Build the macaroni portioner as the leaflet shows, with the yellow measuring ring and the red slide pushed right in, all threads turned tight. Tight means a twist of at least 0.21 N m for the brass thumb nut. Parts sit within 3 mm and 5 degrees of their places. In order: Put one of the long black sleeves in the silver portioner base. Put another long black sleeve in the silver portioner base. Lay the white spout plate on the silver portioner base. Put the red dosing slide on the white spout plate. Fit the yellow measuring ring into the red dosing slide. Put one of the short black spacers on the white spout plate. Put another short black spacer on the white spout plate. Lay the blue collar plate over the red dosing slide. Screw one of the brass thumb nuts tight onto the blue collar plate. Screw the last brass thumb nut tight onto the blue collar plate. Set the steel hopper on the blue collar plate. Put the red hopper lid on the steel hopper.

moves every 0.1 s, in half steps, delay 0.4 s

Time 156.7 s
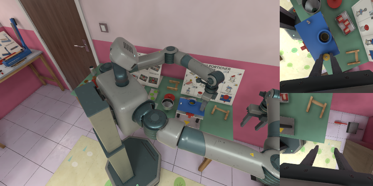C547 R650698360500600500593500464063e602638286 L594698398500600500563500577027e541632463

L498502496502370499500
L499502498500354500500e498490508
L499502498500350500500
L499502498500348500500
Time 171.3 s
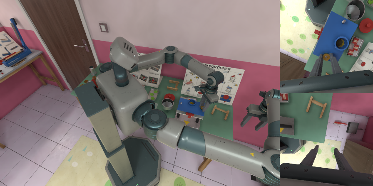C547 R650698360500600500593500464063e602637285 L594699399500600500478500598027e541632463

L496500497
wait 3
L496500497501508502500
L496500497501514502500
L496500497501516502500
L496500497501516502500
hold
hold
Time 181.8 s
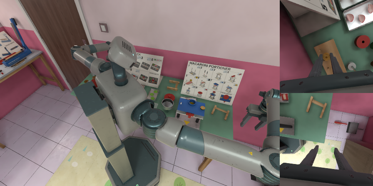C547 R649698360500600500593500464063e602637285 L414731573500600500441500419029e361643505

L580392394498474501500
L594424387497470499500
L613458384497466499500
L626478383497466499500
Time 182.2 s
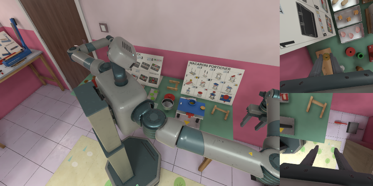C547 R649698360500600500593500464063e602638285 L423710560500600501450501413029e357643501

L637490387497464499500
L642494393497464499500
L647496397497464499500
L652496402497464499500
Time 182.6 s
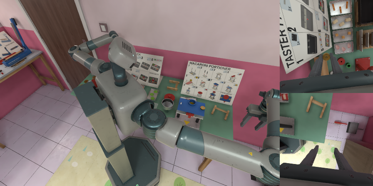C547 R649697360500600500593500464063e602638286 L437696544500600501465501406029e360643505

L654496402497466499500e666478591
L654496402499466498500e678476584
L652494402499464498500e687470571
L648494399499464498500
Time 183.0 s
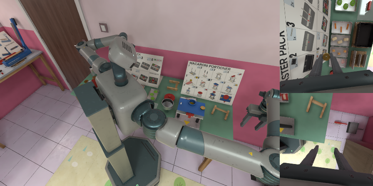C547 R649698360500600500593500464063e602638286 L459694528499600501484501401029e375639518

L644494392499464498500
L639494386499464498500
L632496378499464498500e699478512
L627496372499464498500e693474497
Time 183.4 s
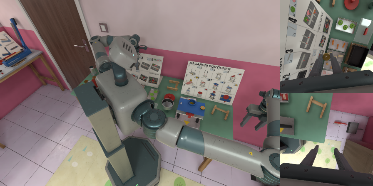C547 R649698360500600500593500464063e602638285 L484694514499600501503501400029e402635532

L619496367499464498500
L612496361499464498500
L605494356499464498500
L599494350499464498500
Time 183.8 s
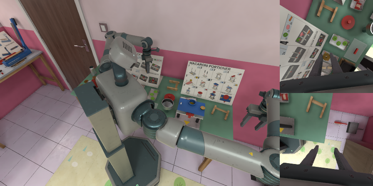C547 R649698360500600500593500464063e602638285 L506693497499600501523501403029e434630538

L593494347499464498500
L589494344499464498500
L586496341499466498500e648484412
L580496340499466498500e639484404
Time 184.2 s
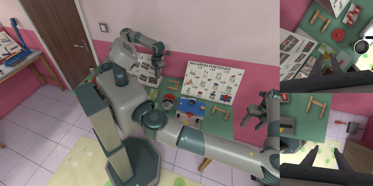C547 R650698360500600500593500464063e602638285 L525692477499600501542501409029e466625534

L578496339499466498500e627486399
L575496338499466498500e617490393
L570498343499466498500
L564500355499470498500
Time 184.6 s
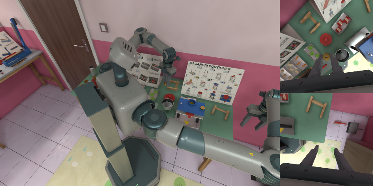C547 R650698360500600500593500464063e602638285 L540691453499600501559501419029e495622521

L550506381499476498500
L536514415498482496500
L520518449
L511514474
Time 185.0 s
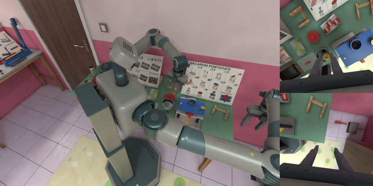C547 R649698360500600500593500464063e602637285 L552690428499600501573501432029e517618501

hold
hold
hold
L498502496
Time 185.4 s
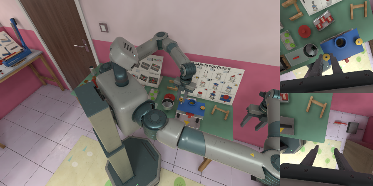C547 R650698360500600500593500464063e602637285 L559692412500600501581501441029e527618487

hold
L499504498
L499508498
L498512496
L498516496
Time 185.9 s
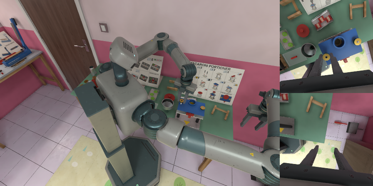C547 R649698360500600500593500464063e602637285 L560693411501600500581500441029e528619486

L498518496
L498518496
L498516496
L498516496
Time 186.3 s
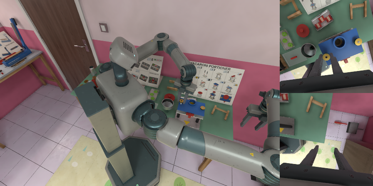C547 R649698360500600500593500464063e602637285 L560694411500600500581500441029e528620487

L500514496
hold
hold
hold
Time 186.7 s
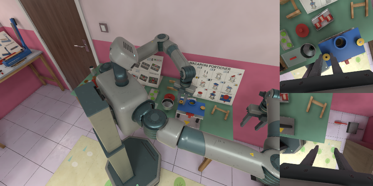C547 R649698360500600500593500464063e602637285 L560696411500600500581500441029e528621487

L498502496501546502500
L498502496501594502500
L498502496499632503500
L498502496501646502500e492524520
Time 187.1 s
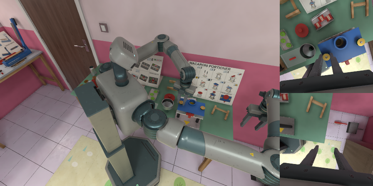C547 R649698360500600500593500464063e602637285 L560697411501600500581500441029e529622487

L499502498500650500500
L499502498500652500500
L499502498500654500500
L499502498500654500500
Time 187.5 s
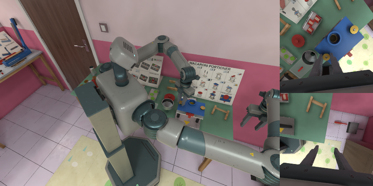C547 R650698360500600500593500464063e602637285 L560697411500600500544500410029e529624487

L499502498500654500500e492518515
L500502496500654500500
L500502496500654500500
L500502496500654500500
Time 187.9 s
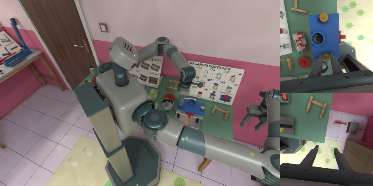C547 R649698360500600500593500464063e602637285 L560697411500600500453500412029e529628487

L501502497500654500500
L501502497500654500500
L501502497500652500500
L501502497500652500500e493516513
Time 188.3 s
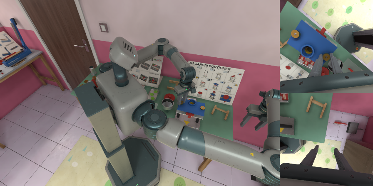C547 R649698360500600500593500464063e602637285 L560698411500600500406500467029e529629487

L501502497500654500500
L500502496500654500500
L500502496500654500500
L500502496500654500500
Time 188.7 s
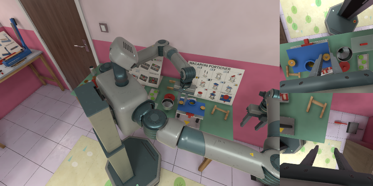C547 R649697360500600500593500464063e602637285 L560698411500600500418500558029e530632488

L500502496500654500500
L500502496500654500500e491510516
L498502496500654500500
L498502496500646500500
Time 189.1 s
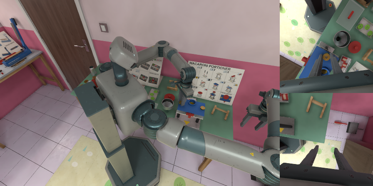C547 R649698360500600500593500464063e602637285 L560698411500600500479500598029e530634487

L498502496500606500500
L500502496500560500500
hold
hold
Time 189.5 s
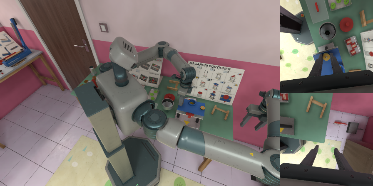C547 R649698360500600500593500464063e602637285 L560698411500600500560500580029e530635487

hold
hold
L499502498500456500511
L499504498500410500500
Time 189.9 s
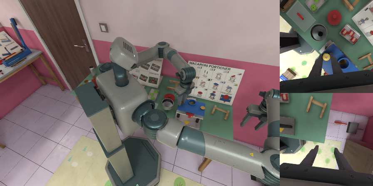C547 R649697360500600500593500464063e602638285 L560698411500600500584500554029e530636487

L499504498500372500500
L498502496500358500500
L498500496500352500500e489492517
L500500496500350500500
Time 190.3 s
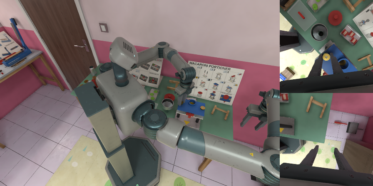C547 R649698360500600500593500464063e602638285 L560698411500600500578500563040e530636487

L500502496502350499500
L498502496502350499500
L498502496502352499500
L499500498500352500500
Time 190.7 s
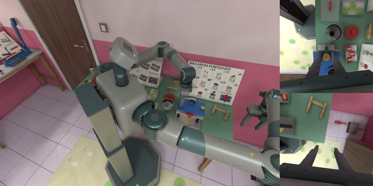C547 R649698360500600500593500464063e602638285 L560698411500600500512500599040e530635487

L499500498500350500500
L500500496500350500500e489490517
L500502496500350500500
L500502496500350500500
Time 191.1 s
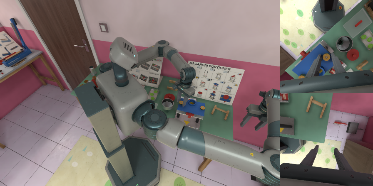C547 R649698360500600500593500464063e602638285 L560698411500600500435500576040e530633487

L498502496500350500500
L499502498500352500500
L498502496500352500500
L498500496501352502500e492490511
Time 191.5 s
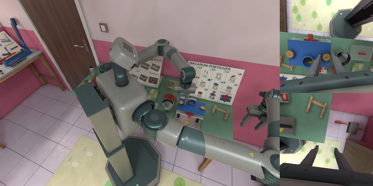C547 R649698360500600500593500464063e602638285 L560698411500600500400500493040e529631487

L500500496501350502500
L500500496500348500500
L500502496500346500500
L498502496500344500500e487486518
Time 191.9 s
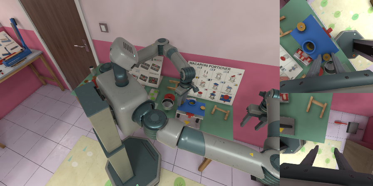C547 R649697360500600500593500464063e602638285 L560698411500600500437500422040e529629488

L499502498500342500500
L499500498500342500500
L498502496500344500500
L498500496500344500500
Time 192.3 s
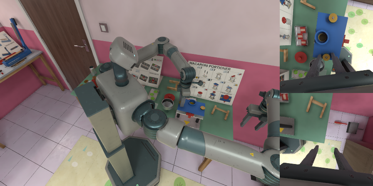C547 R649698360500600500593500464063e602637285 L560698411500600500516500401040e529626487

L500502496500354500500
L500500496500396500500
L500502496500442500500
hold
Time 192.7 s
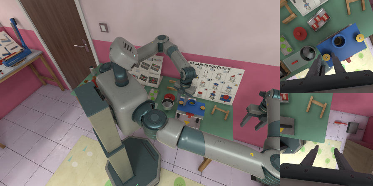C547 R649698360500600500593500464063e602638285 L560698411500600500580500440040e529623487

hold
hold
hold
L499500498500500500460
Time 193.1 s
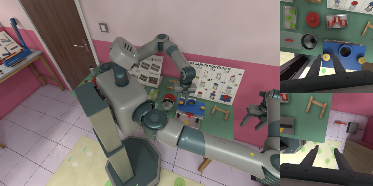C547 R649698360500600500593500464063e602638285 L560698411500600500600500491040e529621487

hold
hold
hold
L500500496500510500500
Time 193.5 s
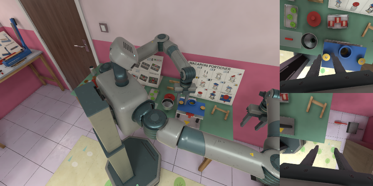C547 R649698360500600500593500464063e602638285 L560698411500600500600500492038e529621487

L500500496500552500500e492508515
L500500496500598500500
L498500496500632500500
L498500496500644500500
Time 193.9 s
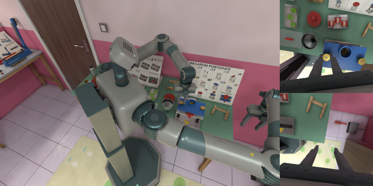C547 R649698360500600500593500464063e602638285 L560698411500600500600500492027e528621487

L498500496500648500500
L498500496500650500500
L498500496500650500500e494522514
L498500496500650500500
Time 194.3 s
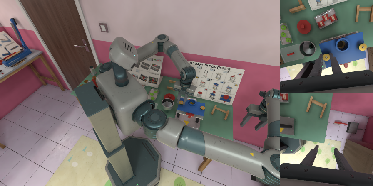C547 R649698360500600500593500464063e602637285 L560698411500600500577500436027e529623487

L498500496500650500500
L499500498500650500500
L499500498500650500500
L499500498500650500500e492518515
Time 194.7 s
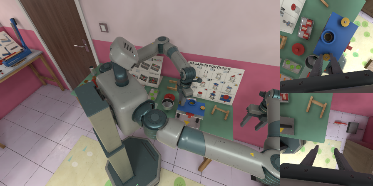C547 R649698360500600500593500464063e602637285 L560698411500600500505500400027e529626487

L499500498500650500500
L499500498500650500500
L499500498500650500500
L499500498500650500500
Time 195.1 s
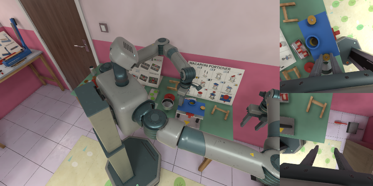C547 R649698360500600500593500464063e602637285 L560698411500600500437500422027e529629487

L499500498500650500500
L499500498500650500500
L499500498500650500500e491514516
L499500498500650500500
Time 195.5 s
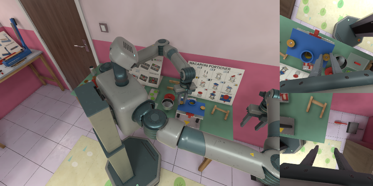C547 R649698360500600500593500464063e602637285 L560698411500600500400500504027e530631487

L499500498500650500500
L499500498500650500500
L501500497500648500500
L501500497500648500500
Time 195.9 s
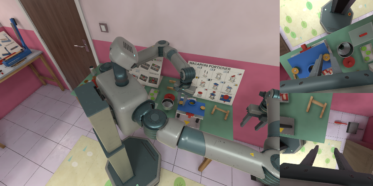C547 R649698360500600500593500464063e602637285 L560698411500600500428500569027e530633488

L501500497500650500500e491510516
L501500497500650500500
L501500497500646500500
L501500497500608500500
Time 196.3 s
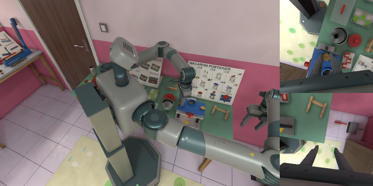C547 R649698360500600500593500464063e602637285 L560698411500600500502500600027e530635488

L501500497500564500500
hold
hold
hold
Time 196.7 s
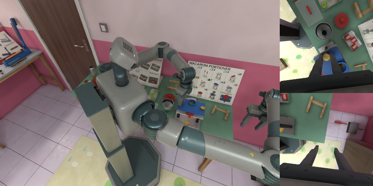C547 R649698360500600500593500464063e602638285 L560698411500600500574500568027e530636488

hold
L501500497500452500512
L501500497500404500500
L498500496500368500500
